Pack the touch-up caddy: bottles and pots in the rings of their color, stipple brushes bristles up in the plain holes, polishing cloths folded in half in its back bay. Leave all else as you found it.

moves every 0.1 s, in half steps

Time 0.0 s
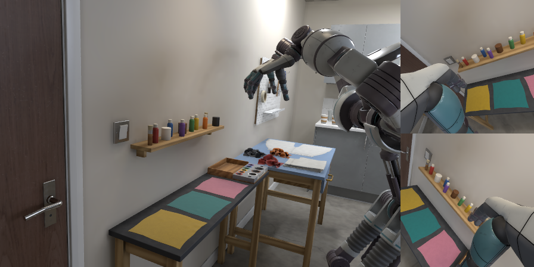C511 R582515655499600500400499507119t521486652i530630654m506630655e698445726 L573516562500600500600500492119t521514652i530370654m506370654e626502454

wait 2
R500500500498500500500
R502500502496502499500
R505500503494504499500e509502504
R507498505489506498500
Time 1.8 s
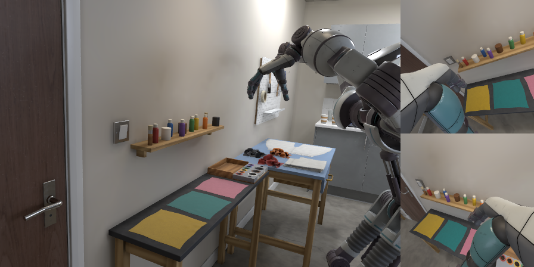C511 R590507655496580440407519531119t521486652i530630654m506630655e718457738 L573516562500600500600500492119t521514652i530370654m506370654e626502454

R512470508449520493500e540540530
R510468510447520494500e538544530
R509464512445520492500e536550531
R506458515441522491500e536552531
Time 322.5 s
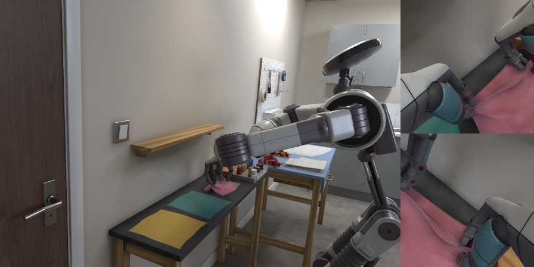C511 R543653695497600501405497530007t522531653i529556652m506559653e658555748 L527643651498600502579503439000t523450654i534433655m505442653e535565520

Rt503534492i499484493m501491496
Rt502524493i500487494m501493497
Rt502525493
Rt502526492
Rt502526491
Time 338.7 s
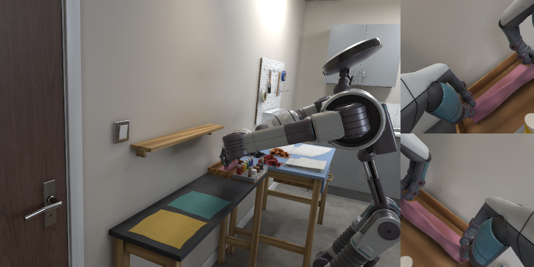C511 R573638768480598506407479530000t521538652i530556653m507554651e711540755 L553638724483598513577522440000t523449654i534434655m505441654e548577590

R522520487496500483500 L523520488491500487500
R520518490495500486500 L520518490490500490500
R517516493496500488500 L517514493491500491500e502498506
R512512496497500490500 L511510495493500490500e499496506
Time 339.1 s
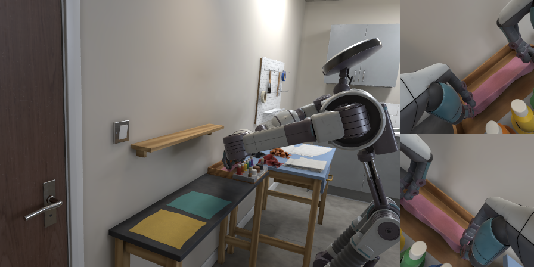C511 R578642765489599503405489530000t521539652i530556653m507555651e710538756 L557642722490599507579512439000t523449654i534434655m505441654e549578591

R507508495497500492500 L508506497494500492500
L503504498
hold
hold
hold
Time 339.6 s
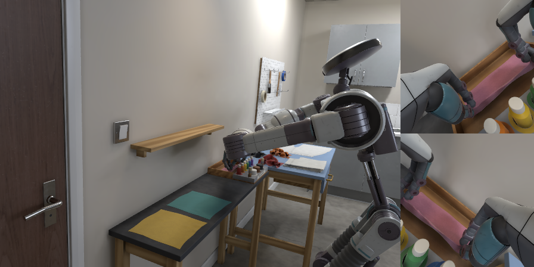C511 R578643765492600502405491531000t521539652i530556653m507555651e709537756 L558642721493600505579509439000t523449654i534434655m505441654e549578591

Rt503522493i499489495m499499499 Lt502474488i495516492m501505496
Rt502512497i500504500m499511502 Lt500490495i495505497m501494499
Rt501500500i500518503m499518502 L498500501t499510499i497490499m500482501
Rt501494501i501524502m500521502 Lt499518501i498485500m501485501
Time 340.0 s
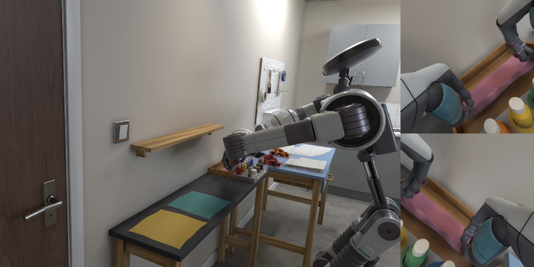C511 R578643765492600502405491531005t522542651i529566654m506568653e709537756 L558643722493600505579509439001t521451652i531429654m505430654e549578591

Rt500490502i500523500m500517501 Lt500521501i499484500m501481501
Rt500493501i500512499m500512501 Lt500512500i499491500m500490500
Ri500504500m500506501 Lt500504500m500494500
Li500501500
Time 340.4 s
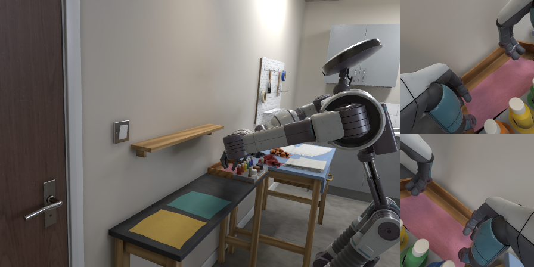C511 R578643765492600502405491531029t522533653i530583655m506582654e709537756 L558642722493600505579509439030t521467653i530417654m506417654e549578591

hold
Lt500499500
R498500501
Rt500501500
L498500501
R498498501
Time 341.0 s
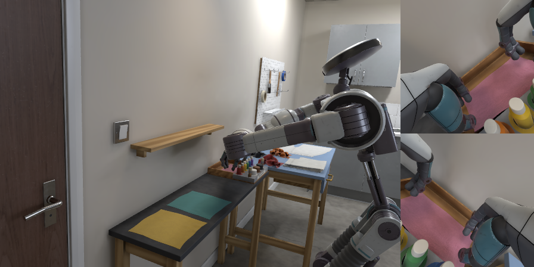C511 R578643765492600502405491531029t522534653i530583655m506582654e709537756 L558642722493600505579509439029t521466653i530418654m506417654e549578591

R497494502 L497494502
R496484501 L496484501501500502500
R496476501501500502500 L494476502
R496470501 L496470501501500502500
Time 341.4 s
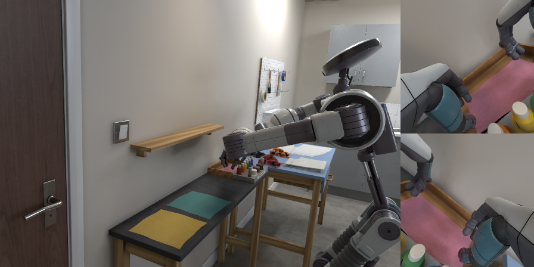C511 R577640765491600502405491531028t522534653i530583655m506582654e709536756 L557640722492600506579510439029t521466653i530418654m506417654e548577591

R495470503502500503500 L497468502502500503500
R495470503 L497472502502500503500e493482500
R498474504501500504500 L497476502502500503500
R497476502502500506500 L495476503502500503500
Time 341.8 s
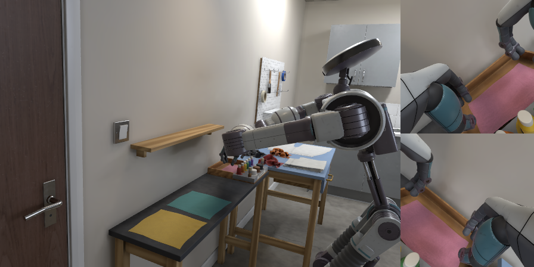C511 R576633766489599503405488531028t522534653i530583655m506582654e712535756 L556634723490599507578512439029t521466653i530418654m506417654e547574591

R498484501 L497482502502500503500
hold
hold
hold
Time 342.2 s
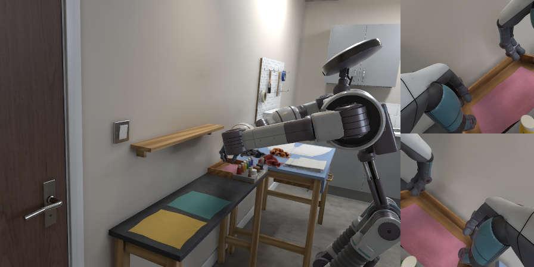C511 R576631766487599504406486530028t522534653i530583655m506582654e713535755 L555631723489599509578514439029t521466653i530418654m506417654e547573591

L500500500
R499498498t499495500i500504500m500504500 L499498496t500504500i500496500m500496500
R497494492t499492500i500507500m500508500 L499494491t500508500i500492500m500493500
R493488483t500489500i500510500m500511500 L493488483t500511500i500489500m500490500
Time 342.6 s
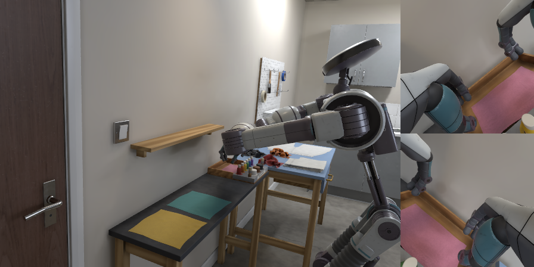C511 R576631765487599504406486530039t521529653i530588655m506588654e713535755 L555631722489599509578514439039t521472653i530412654m506412654e546573590

R490482473i500508500 L489484474m500492500
R488480462t500495500 L485482462e482486464
R484482453 L484484453e479486456
R480488448 L479488446e478488449
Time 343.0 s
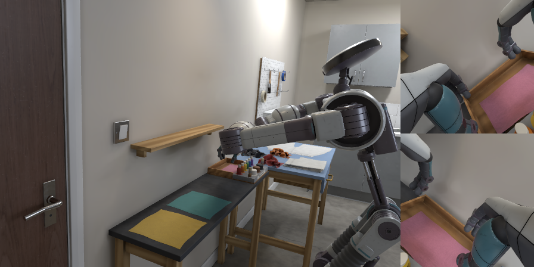C511 R573627757487599504406486530051t521522653i530594655m506594654e712535756 L552627714489599509578514439051t521478653i530406654m506406654e543571583

R479496443499498498500 L478496445499500498500e481496445
R478498442 L477496443e482496444
R479502439499500498500 L477500440498500497500e481496440
R474502430 L474502433e481496432
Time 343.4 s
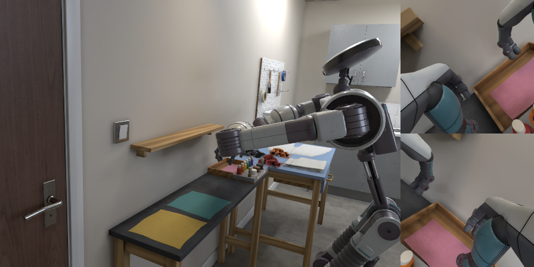C511 R568627745488599504406487530052t521522653i530594655m506594654e706535756 L547627702490599508578513439051t521478653i530406654m506406654e539570571

R470502420499500498500 L467502423e481494422
R468502410 L463502411499500498500e482492410
R466502404500500497500e433500499 L461504405498500497500e486490402
R464502398499500496500e423500496 L461504400e491490398
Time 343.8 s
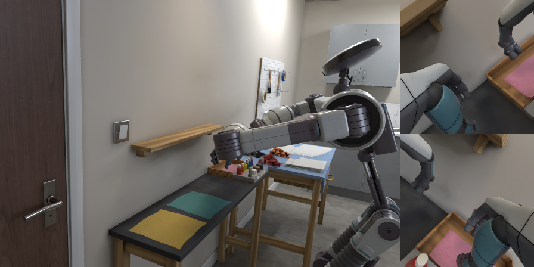C511 R561627726489599503405489530052t521522653i530594655m506594654e695536756 L540627683491599507578512439051t521478653i530406654m506406654e535569553

R462504399e419502494 L461502400498500497500e495488396
R465506400e418508492 L462506399e497488396
R464502401499500498500e416508489 L462504402498500497500e503484397
R466502404499498496500e415506484 L464502405498500497500e506484402
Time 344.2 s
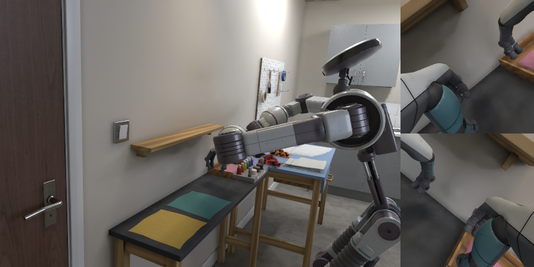C511 R553628706491600503405491531052t521522653i530594655m506594654e678537755 L531628663492600506579510439051t521478653i530406654m506406654e534566531

R466502411e418506482 L463500411498500497500e511482409
R472506419e426508482 L468506417e514486419
R473502428499500498500e434506480 L472502429e513484429
R477504433e439508480 L474504435498500497500
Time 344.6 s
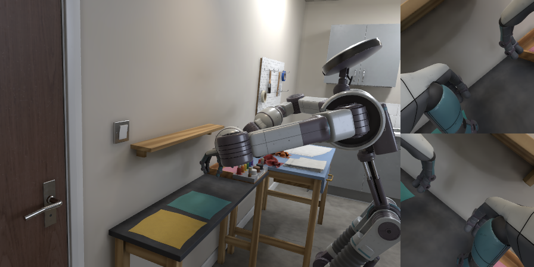C511 R547629689493600502405493530052t521522653i530594655m506594654e662538751 L525629646494600505579508439051t521478653i530406654m506406654e536563513

R476506436499500498500e441510479 L475506437
R478510437e438508475 L475508437
R478514437 L475512437
R474512435 L471512435499500498500
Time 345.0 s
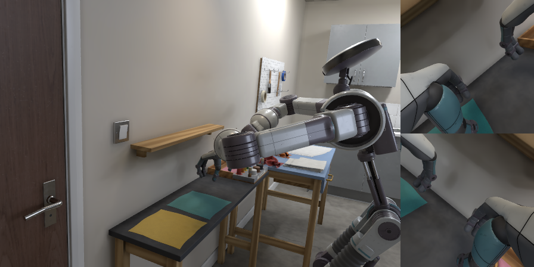C511 R542631676494600502405493530052t521522653i530594655m506594654e650540746 L519631633495600505579507439051t521478653i530406654m506406654e540561501

R473514431499500498500e434516466 L470516430
R470518423e425516457 L465518424
R467520413500500497500e418520450 L464520415499498498500
R464522405e416526444 L461522407498498497500
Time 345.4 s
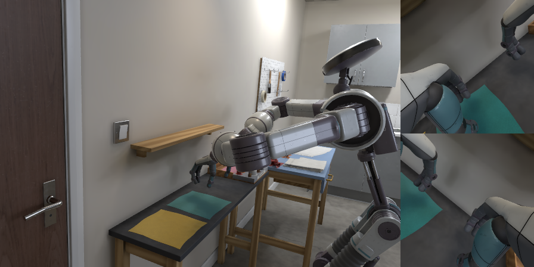C511 R535634660495600501405495530052t521522653i530594655m506594654e635544738 L512634617496600503579505439051t521478653i530406654m506406654e545558487

R463522403e417526439 L459524404
R464522408500500500500e423524437 L458522407499500498500
R466520411e430524437 L465522412
R470518423499500498500e441522441 L467518423499500498500
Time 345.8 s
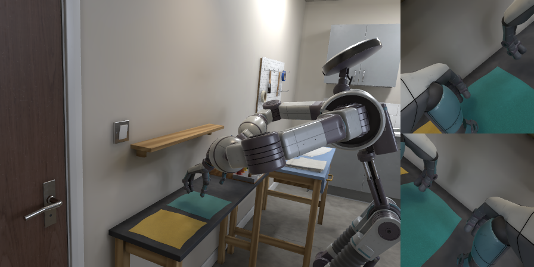C511 R528639640496600501405496530052t521522653i530594655m506594654e619549726 L504639598497600503579504439051t521478653i530406654m506406654e553555473

R474516433e451520449 L471514435
R479514446e461516456 L476512446
R483510456e470514465 L481512457
R487506468e479508473 L487506468
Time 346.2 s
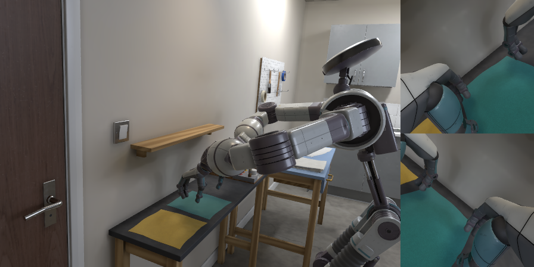C511 R523641630497600501405497530052t521522653i530594655m506594654e610552716 L499641588497600502579504439051t521478653i530406654m506406654e558552467

R494508477 L492506479499500498500
R495502489 L494502487
hold
hold
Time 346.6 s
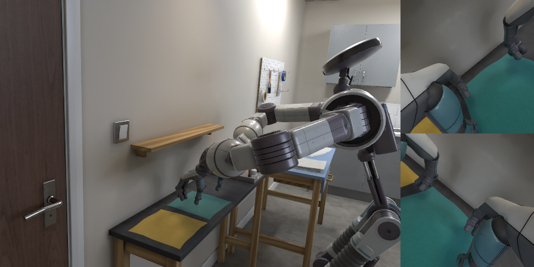C511 R523642627497600501405497530052t521522653i530594655m506594654e608553714 L498642585498600502579503439051t521478653i530406654m506406654e559552465

hold
hold
R500504500 L500504500
R500510500 L500510503
R498518501 L498520504
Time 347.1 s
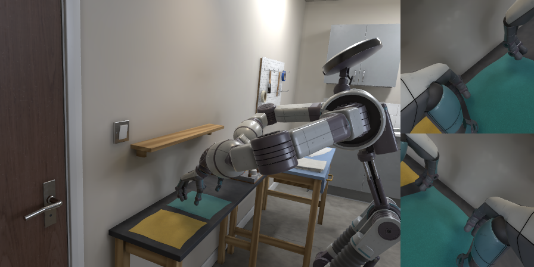C511 R523643627497600501405497530052t521522653i530594655m506594654e608554714 L498643586498600502579503439051t521478653i530406654m506406654e559552466

R497524502 L498524504
R498528504 L500526503
R498530501 L498526504
R498526501e497512495 L498524504
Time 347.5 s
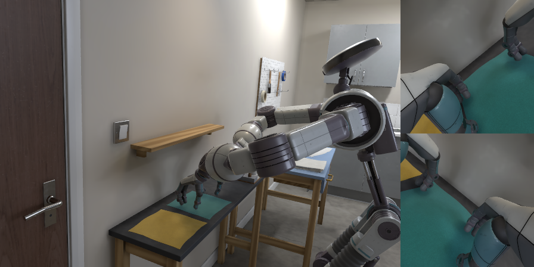C511 R522649628497600501405497530052t521522653i530594655m506594654e608558713 L498649587498600502579503439051t521478653i530406654m506406654e558555467

R498522501e497506495 L500522503
R498516501 L500518503
R500512500 L498512501
R501512502 L500512500
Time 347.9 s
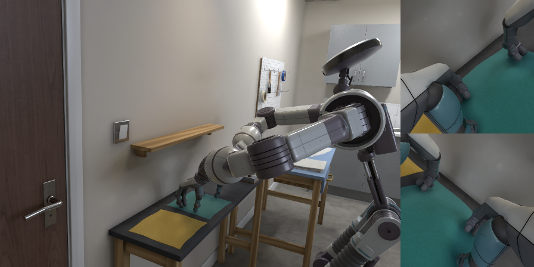C511 R522653628497600501405497530052t521522653i530594655m506594654e608559712 L497652587498600502579503439051t521478653i530406654m506406654e557557468

R500508500 L500508500
R500506500
hold
Rt500500501
Lt501501500
Rt500502501i500498500m500498500 Lt501497500i500501500m500502500
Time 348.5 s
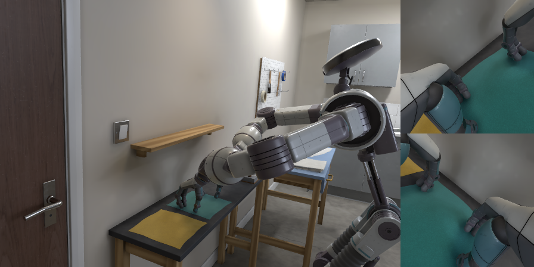C511 R522653628497600501405497530051t521522653i530594655m506594654e608560712 L498653587498600502579502439051t521478653i530406654m506406654e557557469

Rt500505500i500495500m500495500 L499504498t501494500i500504500m500505500
Rt500505500i500495500 Lt501495500
Rt500506500i500495500m500495500 Li500504500m500505500
Ri500495500m500495500 Lt500495500i500504500m500505500
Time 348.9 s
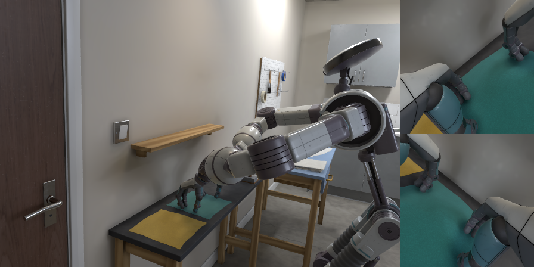C511 R522653628497600500405497530045t521524654i530589655m506589654e608560712 L498653587498600502579502439045t521476653i530410654m506411654e557557469

Rt501501500i500495500m500495500 Li500504500m500505500
Ri500495500m500495500 Lt501500500i500504500m500505500
Ri500495500m500495500 Li500504500m500505500
Ri500495500m500495500 Lt501500500i500504500m500505500
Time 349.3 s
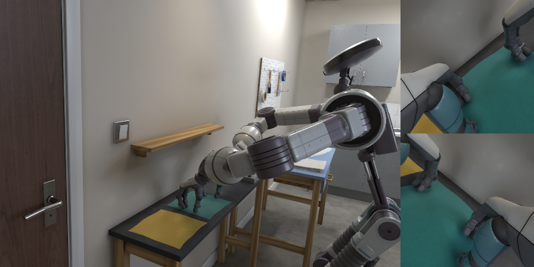C511 R522653628497600500405497530039t521523654i530582655m506583654e608560712 L498653587498600502579502439040t521477653i530415654m506417654e557557469

Ri500495500m500495500 Li500504500m500505500
Ri500495500m500495500 Li500504500m500505500
Ri500495500m500495500 Li500504500m500505500
Ri500494500m500495500 Li500504500m500505500
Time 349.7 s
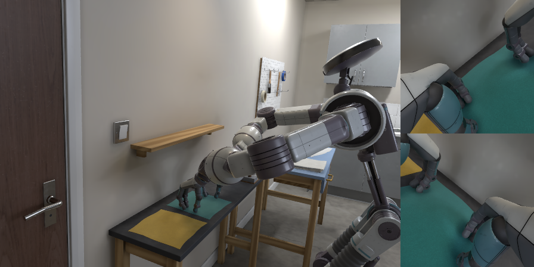C511 R522653628497600500405497530033t521523654i530576655m506576655e608560712 L498653587498600502579502439035t521477653i530420654m506423654e557557469

Ri500494500m500495500 Li500504500m500505500
Ri500494500m500495500 Li500504500m500505500
Ri500494500m500495500 Li500504500m500505500
Ri500494500m500495500 Li500504500m500505500
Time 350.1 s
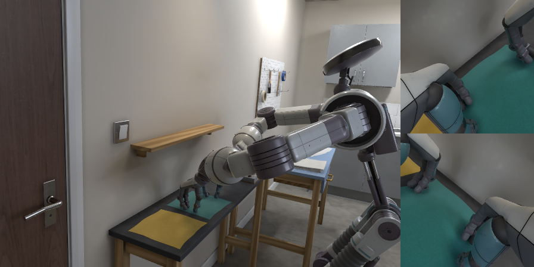C511 R522653628497600500405497530026t521523654i530569655m506570655e608560712 L498653587498600502579502439029t521477653i530425654m506430655e557557469

Ri500494500m500495500 Li500505500m500505500
Ri500493499m500495499 Li500505500m500505500
Rm500495500 Li500505500m500505500
Rm500495500 Li500505500m500505500
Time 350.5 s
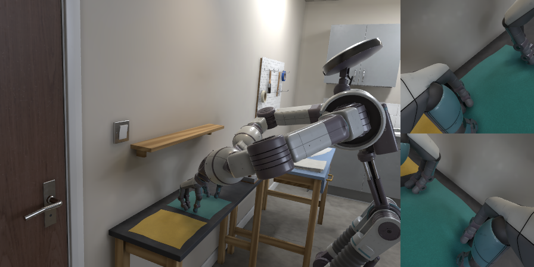C511 R522653628497600500405497530019t521524654i530562654m506564654e608560712 L498653587498600502579502439023t521477653i530431655m506436655e557557469

Rt500511499i500497499m500500499 Li500505500m500504500
Rt501521497i499492497m500497498 Li500505500
Rt500509499i500501500m499500500 Li500506500
Rt501516497i500495498m500496499 Lt501489499i500504499m500502499
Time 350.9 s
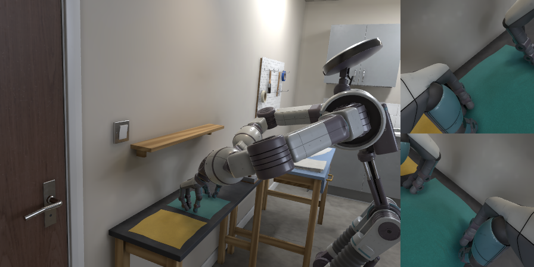C511 R522653628497600500405497530004t521535653i529556652m506561653e608560712 L498653587498600502579502439018t521476653i530436655m506439655e557557469

Rt500501501i501504502m500501501 Lt502477496i499510495m500505497
Rt501506499i500501500m501500500 Lt503466492i499516492m501508495
Rt501514497i499495498m501497499 L498504501t500497501i501496502m500498501
Rt500503501i500502501m500499501 Lt500501502
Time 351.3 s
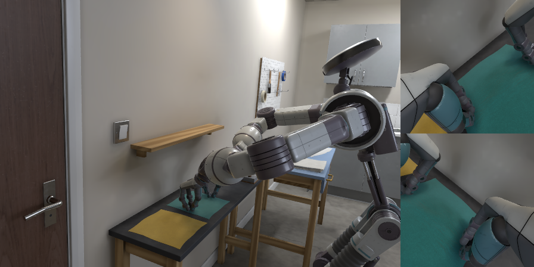C511 R522653628497600501405497530000t521539652i529557653m506560653e608560712 L497653587498600502579503439000t521461652i530447651m507445651e557557469

Rt500506499i500501500m499500500 Lt500498502
Rt502516496i500492497m500496498 Lt500494501
Rt503527491i499484493m501492496 Lt500493500i500497501
Rt503527490i499483492m501492496 Lt500492500
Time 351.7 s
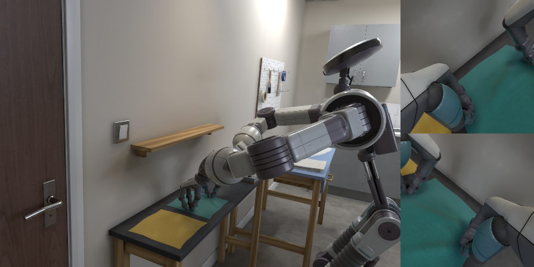C511 R522653628497600501405497530000t521545652i530557653m506557652e608560712 L498653587498600502579503439000t521459654i530442654m506440654e557557469

Lt500491499
Rt504526490 Lt501488497i500503499m500503499
Lt502477492i499511496m500506497
Lt504468487i498517492m501509495
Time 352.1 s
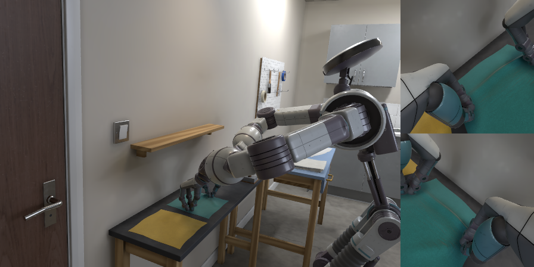C511 R522653628496600501405496530000t521546652i529557653m506556652e608560712 L498653587498600502579502439000t521454654i530441654m506442654e557557469

Rt504526490 Li498518491
Li498518492
Lt504472488i497517492
hold
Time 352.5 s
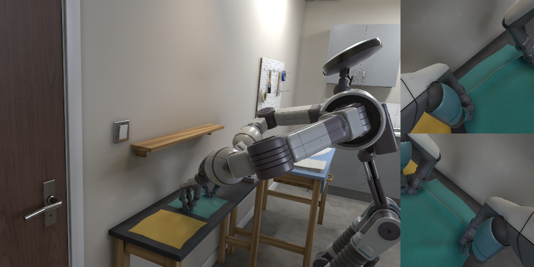C511 R522653628497600501405496530000t521546652i529558653m506556652e608560712 L498653587498600502579503439000t520452653i530441653m507443653e557557469

hold
Li498517492
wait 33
R500498503t503522492i499487494m500497498 L497496500t504476490i498513494m500503498
R500490503t502506497i500505500m499512501 L497490500t502494496i500496500m499491500
R498484501t501485501i501524503m499529503 L498484501t501517501i499474503m499468505
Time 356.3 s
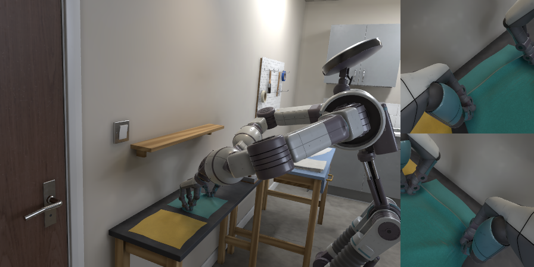C511 R522652628497600501405497530000t521548652i529560654m506557652e608560712 L497652587498600502579503439000t521451652i533442654m507441653e557557468

R499480498t501473502i500532501m499532503 L501480502t500527501i498464501m499468502
R500480500t500475502m501521501 L500482500t500526502i499472500m500479500e497486500
R500482500i500516499m501514500 L498484501i499485499m500488498
R500490500 L498490501
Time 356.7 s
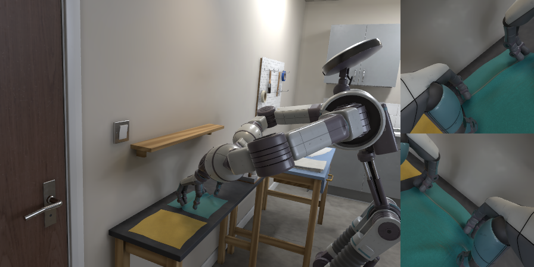C511 R522648628496600501405496530047t521523653i529591655m506589655e608558713 L497648587498600502579503439047t521477653i531408655m506411654e557555468

R500496500499500498500m500505500
R500498500i500501500 L500500500
Re496490498 L498498501
R500498500
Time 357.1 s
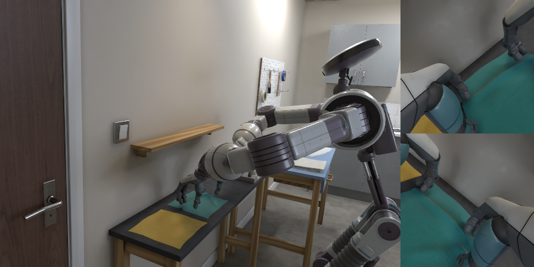C511 R522647628497600500405497530052t521521653i530594655m506594655e608557713 L497647587498600502579503439052t521478653i530406655m506406654e557554468

R500498500 L498498501
hold
L498498501
hold
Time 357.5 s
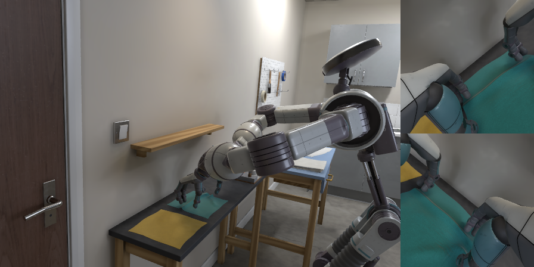C511 R522647628497600500405497530052t521521653i530594655m506594655e608556713 L497647587498600502579503439052t521478653i530406655m506406654e557554468

L497500500
hold
hold
hold
R496504501t500504500i500496500m500496500 L500506503
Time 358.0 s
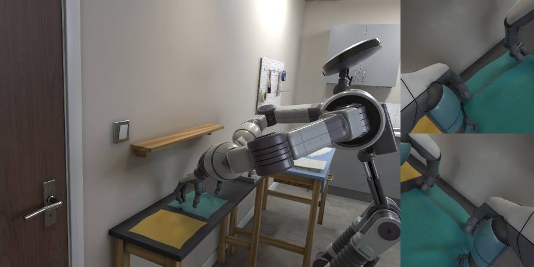C511 R522647628497600500405497530052t521521653i530594655m506594655e608556713 L496647587498600502579503439052t521478653i530406655m506406654e557554468

R491508504t500503500i500498500m500499500 L498512504
R491514504t501512499i500492499m500496499 L497518502
R492520503t500502500i500498500m500498500 L498518501
R497522500t500503500i500497500m500498500 L500518500
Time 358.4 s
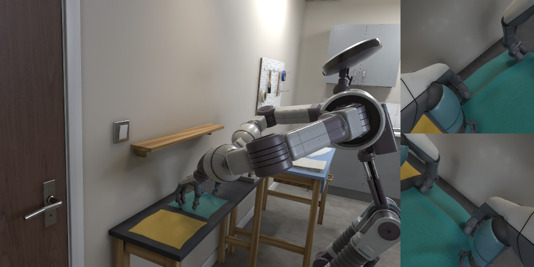C511 R520650629497600500405497530040t522529653i530588654m506591654e608558713 L496650588498600502579503439052t521478653i530406655m506406654e556556469

R500520500t500510498i500492499m500495499 L502516499
R500514500t500499500i500501500m500499500 L502512499
R500512500 L500510500
hold
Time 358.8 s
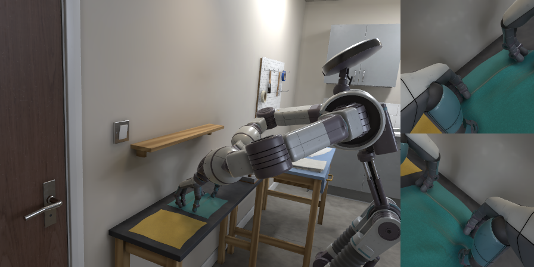C511 R520653629497600500405497530037t522531652i530587654m506588654e608560712 L496653588498600502579503439052t521479653i530406655m506406654e556557470

Rt500495501 L500506500
Lt501499500
Rt499494501
Rt499493501
hold
Rt499493501
Rt500498501i500498500m500498500 L500506500500500500500t501497500i500503500m500502500
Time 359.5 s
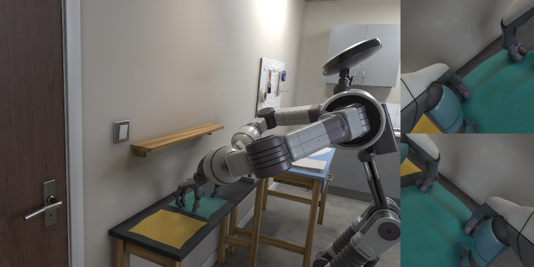C511 R520653629497600500405497531040t521529653i530589654m506589654e608560712 L496653588499600502579502439052t521479653i530406655m506406654e556557470

R498506501t500502501i500496500m500495500 L496506501t501494500i500505500m500505500
R495506503t500503500i500496500 L492504503i500505500
R493506505t500504500i500496500m500495500 L491504504t500499500i500506500m500505500
R492506506t500505500i500495500m500495500 L492504506i500506500m500505500
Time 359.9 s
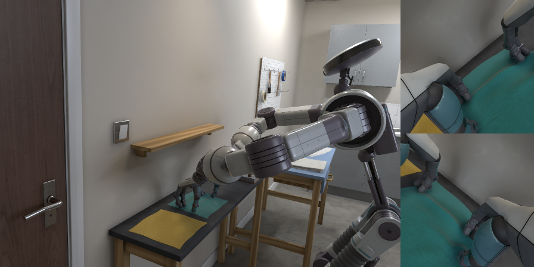C511 R519653629498600500405498530035t521528654i530584654m506583654e608560712 L495653588499600501579502439045t522478654i530413655m506412654e556557471

R490506507t500501500m500495500 L491504504i500506500m500505500
R490506507i500495500m500495500e497494495 L489504505i500506500m500505500
R490506507i500495500m500495500e497494495 L489504505i500506500m500505500
R487506506i500495500m500495500 L489506505i500506500m500505500
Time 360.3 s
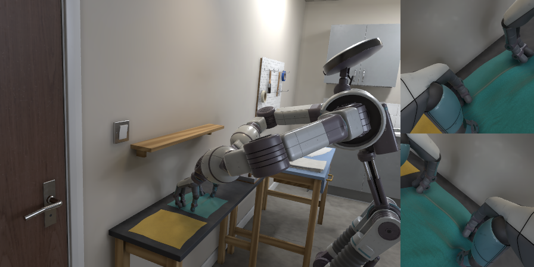C511 R518653630498600500405498531032t522526654i530578655m506577654e607559711 L494653589499600502579502439040t521480654i530421655m506418654e555557472

R489506505i500495500m500495500 L492506503i500506500m500505500
R490506507i500495500m500495500 L491504504i500506500m500505500
R490506507i500495500m500495500 L488504504i500506500m500505500
R489506505i500495500m500495500 L488504504i500506500m500505500
